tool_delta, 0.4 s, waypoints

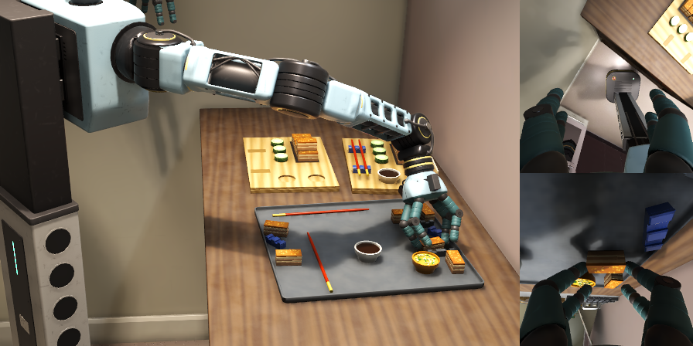R 360 750 1299, 21 81 -55, 94 0 35, 46, tips 19 -31 131, 19 31 131, -19 29 131, -19 -29 131. L -264 454 1899, 0 100 0, 65 0 -76, 112, tips 19 66 131, 19 -66 131, -19 -66 131, -19 66 131. Base. Camera 789, 1 43 90, 100 -2 0

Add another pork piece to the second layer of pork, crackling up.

R498500497500500500483t500507499i500490498m500492499r500508499 L500500500 B500500500
